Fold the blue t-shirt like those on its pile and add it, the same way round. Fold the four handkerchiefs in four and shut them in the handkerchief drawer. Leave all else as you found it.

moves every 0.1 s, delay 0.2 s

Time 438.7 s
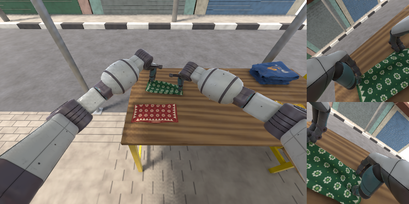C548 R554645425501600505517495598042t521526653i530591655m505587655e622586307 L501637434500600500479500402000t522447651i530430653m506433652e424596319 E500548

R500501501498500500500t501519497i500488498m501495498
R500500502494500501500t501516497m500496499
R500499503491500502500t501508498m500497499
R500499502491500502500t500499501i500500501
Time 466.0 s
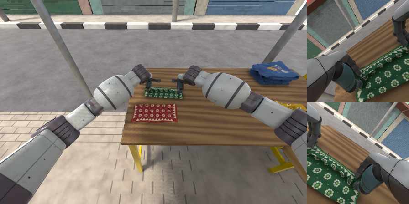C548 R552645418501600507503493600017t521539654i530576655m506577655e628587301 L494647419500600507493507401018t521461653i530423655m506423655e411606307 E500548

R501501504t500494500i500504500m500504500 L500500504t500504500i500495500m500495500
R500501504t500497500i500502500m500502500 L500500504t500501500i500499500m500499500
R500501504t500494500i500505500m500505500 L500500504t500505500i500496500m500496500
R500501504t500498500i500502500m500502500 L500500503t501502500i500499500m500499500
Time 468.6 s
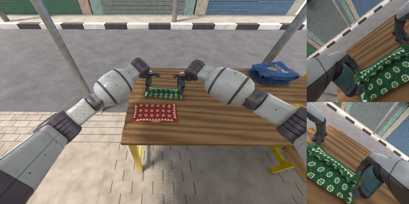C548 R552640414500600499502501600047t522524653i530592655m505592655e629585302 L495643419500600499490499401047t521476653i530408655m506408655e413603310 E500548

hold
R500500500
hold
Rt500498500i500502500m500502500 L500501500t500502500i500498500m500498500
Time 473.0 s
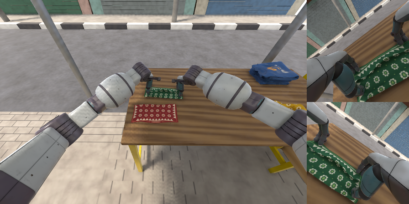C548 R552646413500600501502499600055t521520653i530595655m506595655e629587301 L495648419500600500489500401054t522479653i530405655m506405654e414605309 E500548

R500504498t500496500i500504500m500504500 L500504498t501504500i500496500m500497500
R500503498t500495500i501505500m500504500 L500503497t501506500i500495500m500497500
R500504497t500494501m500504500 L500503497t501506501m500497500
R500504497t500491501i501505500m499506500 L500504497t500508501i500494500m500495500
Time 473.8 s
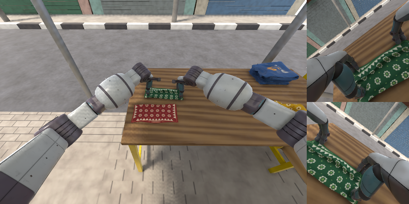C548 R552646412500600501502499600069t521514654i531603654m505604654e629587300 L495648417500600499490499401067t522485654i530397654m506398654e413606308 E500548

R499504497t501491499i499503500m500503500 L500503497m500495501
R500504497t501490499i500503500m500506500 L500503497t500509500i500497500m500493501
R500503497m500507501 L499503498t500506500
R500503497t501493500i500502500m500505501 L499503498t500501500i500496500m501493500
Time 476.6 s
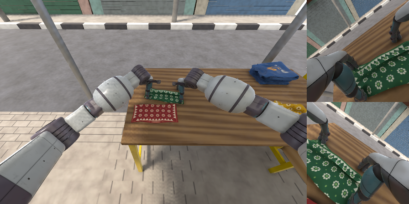C548 R552646407500600501502499600105t522494653i530620655m506619654e632588298 L495648413500600500489500401091t521497655i530388655m506384654e410608306 E500548

R502497498508504499500m500500501 L498499500506497499500
R502496497510504499500t499503500m500501500 L498498500508497499500t500503499i500496500m500499499
R501497496508504500500t500504500i500497500m500496500 L498498499508498500500t500499500i500503500m500502500
R501499497t501506500i500493500m500492500 L498499498t500495500i500504500m500506500
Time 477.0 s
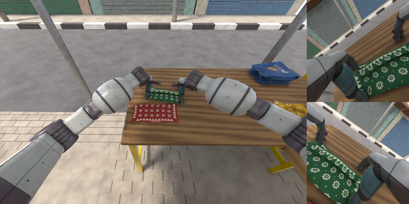C548 R552645407501600508506492599103t520496653i530620655m506619655e633589295 L495647413500600506493506400094t522500654i530387655m505383655e409609304 E500548

R500501497t501508500i500490500m500490500 L499500497t500491500i500504500m500510500
R500502497t501510500i500490500m500489500 L499501498t500496500i500504500m500505500
R500502497t501511500i500490500m500490500 L500501498t500496500i500505500m500505500
R500501497t501510500i500495500m500495500 L500501497t499500500i500499500m501500500
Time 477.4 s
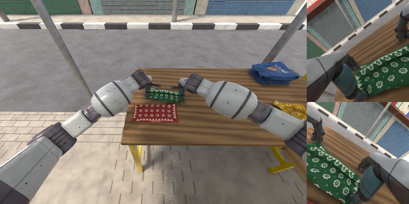C548 R552644405501599513509487599087t521503653i530611655m506610654e634590293 L494646412500599512494512401084t522495653i530389655m506391655e408611301 E500548

R500501497t500505500i500495500m500496500 L500501497t500495500i500502500m500503500
R499501496t500504500i500497500 L500501497t500488500i500506500m500505499
R499501496t500503500i500496500 L500501497t501481499i500512500m500507499
R499501496t500500501i500499500 L500501498i500510500m500507499
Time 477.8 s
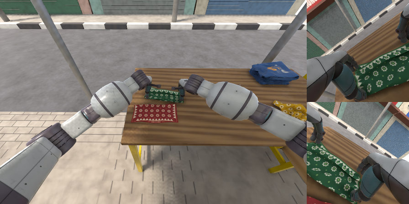C548 R552644404501599513509487599070t521513653i530603655m506602654e635591292 L494646411500599512494512401079t522492653i530392655m506393655e407611301 E500548

R500501497t501500500 L500501498t499507500i500496500m500497501
R500501497 L500501497m500495501
R500502497
Rt500499500 Lt500508500
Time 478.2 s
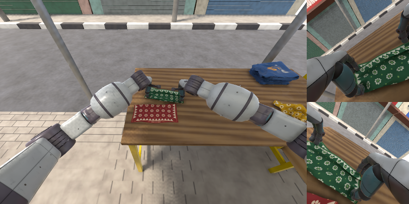C548 R552644403501599513509486599066t521515653i530601655m506601654e635591291 L494647410500599512494512401063t522481653i530399655m506397654e407611300 E500548

Lt500506500
Lt501505500
Lt501504500
hold
Rt499498500
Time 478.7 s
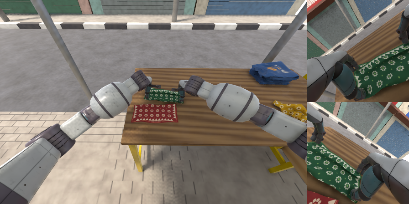C548 R552645402501599513509487599065t522516653i530601655m506601654e636591291 L494646410500599511494511401077t521491653i530394655m506394655e406611300 E500548

Rt499500500i500499500m500499500 L500503500499500499500t500498500i500501500m500501500
R500503501497500500500 L500504500497500499500t500497500i500502500
R499504501495500500500 L501505500495500500500t501500500i500501500
R499504502494500500500 L501505500495500500500t501499500
R500504502494500500500 L501504500495500500500
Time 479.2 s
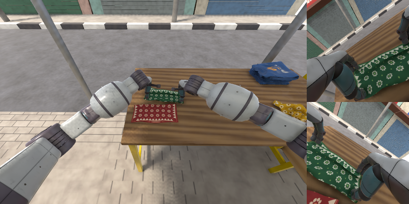C548 R552645402501599511509489599064t521516653i530601655m506600654e635591292 L494647409501600508494508401074t521490653i530395655m506395655e407611301 E500548

R500503502494500500500t501498501 L501504500495500500500t501499500
R500503501495500500500 L501504500496500500500
L500502500
Rt501499500 Lt501500500
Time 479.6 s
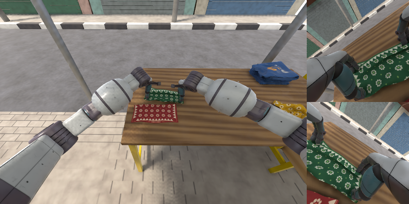C548 R552646402501600502509498600064t521516653i530601655m506600654e633590295 L494648409500600500494501400073t521489653i530395655m506395655e409610303 E500548

Lm500501500
Ri500499500 L500503500
hold
Li500501500
Lm500501500
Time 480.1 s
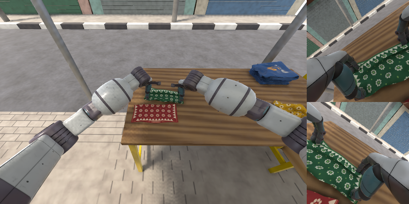C548 R552646402501600501509499600065t521515654i530601655m506600654e633590295 L494648409501600500494500400073t522489653i530395655m506395654e409610303 E500548

Rt501500499
R500502501t501499499i500501500m499502500 Lt500503500i500499500m500499500
L500503501
R500503502t500497500i500503500m500504500 L500503502t500505500i500497500m500497500
R500503503m500504500 L500503503t500505500i500496500m500496501
Ri500503500m500504500 L500503504i500495500m500495501
R500502503t499498500i500504500m500505501 L500503504t500505500i500494500m500494501
R500503504t499498500m500505501 L500503503t500503500i500495499m500494500
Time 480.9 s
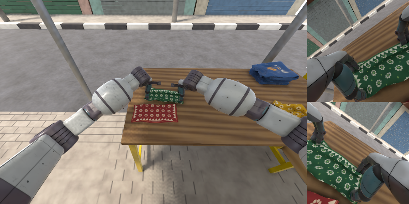C548 R552646403501600501509499600070t522513653i530603655m506603654e632590296 L494648410501600500494500400080t521493653i530393655m506393654e409610303 E500548

R500503504t499496500i500505500m500507501 L500503503i500494499m500492500
R500503503t500497500 L500504503t500501500i500495499m500492500
R500503503t500495500i500504500m500508501 L500503503t500502500i500498500m500493500
R501503503i500501500 L500503503t500503500m500493500
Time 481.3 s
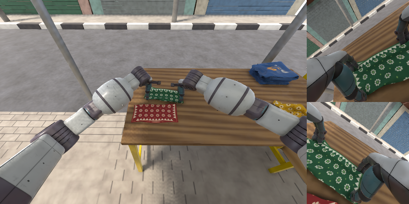C548 R552646404501600501509499600076t521510653i530607655m506606654e632590296 L494648411501600501494501400090t521497653i530386654m506387654e410610304 E500548

R501503503t500495500i500501500m500508501 L501503504t500503500i500500501m500494500
R501503503 L501503504i500499501m500494501
R500503504t500495501i500502500m501509501 L500504503t500503500i500497501m500495501
Rt500495500 L500504503t500503500i500497500m500495500
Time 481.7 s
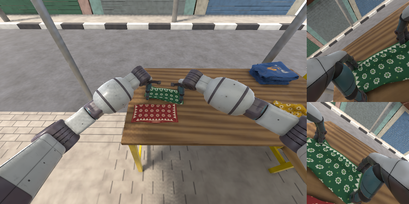C548 R552646405501600501509499600083t521506653i530610655m506610654e632590296 L495648412501600501494501400097t521500653i530384654m506381654e410609304 E500548

R500503503t500493500i500503500m501509500 L499504503t500503500i500496500m500495500
R501503503i500503500m500506500 L499504504t500503500i500495499m500494500
R501503503t500494500i500504500m500505500 L499503504498500500500t500503500i500495499
R501503503 L500503503
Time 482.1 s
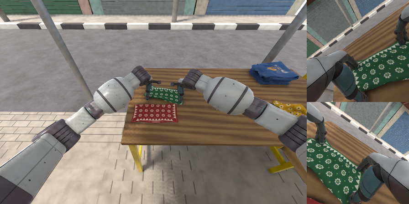C548 R552646406501600501509499600093t521501653i530612655m506618655e631590297 L495648412501600501493501400104t521503653i530380655m506377654e411609305 E500548

Ri500499500m499504500 L500504502m499498500
Rt500504500i500496500m499499500 Li500501501m499499501
Rt500512501i500492501m500496500 Lm499500501
Rt500518501i500489501m500493500
